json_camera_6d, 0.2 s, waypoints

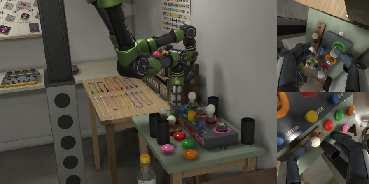R 192 63 1691, -3 98 -17, -20 -17 -96, 60, tips 0 -39 145, 12 38 146, -12 38 147. L 238 -89 1866, -34 94 4, 79 27 55, 60, tips 0 39 146, 12 -38 147, -12 -38 147. Base. Camera 713, -6 -95 -30
{"right": {"position": [0.192, 0.063, 1.691], "rotation": [0.978, -0.004, -0.207, -0.204, -0.175, -0.963], "gripper": 0.060, "thumb": [0.000, -0.039, 0.145], "index": [0.012, 0.038, 0.146], "middle": [-0.012, 0.038, 0.147]}, "left": {"position": [0.238, -0.089, 1.866], "rotation": [-0.510, -0.221, 0.831, 0.788, 0.268, 0.555], "gripper": 0.060, "thumb": [0.000, 0.039, 0.146], "index": [0.012, -0.038, 0.147], "middle": [-0.012, -0.038, 0.147]}, "base": [0.000, 0.000, 0.000]}

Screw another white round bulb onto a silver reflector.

{"right": {"position": [0.162, 0.077, 1.703], "rotation": [0.984, -0.012, -0.176, -0.176, -0.175, -0.969], "gripper": 0.060, "thumb": [0.000, -0.039, 0.145], "index": [0.012, 0.038, 0.146], "middle": [-0.012, 0.038, 0.147]}, "left": {"position": [0.228, -0.093, 1.875], "rotation": [-0.523, -0.219, 0.824, 0.780, 0.266, 0.566], "gripper": 0.061, "thumb": [0.000, 0.039, 0.146], "index": [0.012, -0.039, 0.147], "middle": [-0.012, -0.039, 0.146]}, "base": [0.000, 0.000, 0.000]}
